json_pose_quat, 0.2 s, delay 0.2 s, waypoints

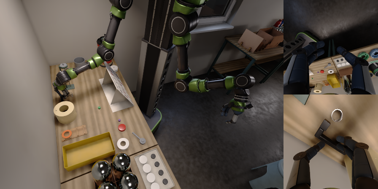R 556 -413 55, 4 0 -100, -29 96 -2, 29, tips 0 -24 145, 12 23 146, -12 23 147. L 164 666 354, 0 0 -100, 82 57 0, 32, tips 0 25 145, 12 -24 146, -12 -24 146. Base. Camera 888 500 1041, -58 -33 -74, -59 80 11
{"right": {"position": [0.556, -0.413, 0.055], "rotation": [0.019, -0.146, 0.989, -0.005], "gripper": 0.029, "thumb": [0.000, -0.024, 0.145], "index": [0.012, 0.023, 0.146], "middle": [-0.012, 0.023, 0.147]}, "left": {"position": [0.164, 0.666, 0.354], "rotation": [0.000, 0.464, 0.886, -0.002], "gripper": 0.032, "thumb": [0.000, 0.025, 0.145], "index": [0.012, -0.024, 0.146], "middle": [-0.012, -0.024, 0.146]}, "base": [0.000, 0.000, 0.000]}

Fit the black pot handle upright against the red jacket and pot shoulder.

{"right": {"position": [0.577, -0.395, 0.055], "rotation": [0.008, -0.403, 0.915, 0.000], "thumb": [0.000, -0.023, 0.145], "index": [0.012, 0.023, 0.147]}, "left": {"position": [0.164, 0.665, 0.355], "rotation": [0.000, 0.464, 0.886, -0.001]}}
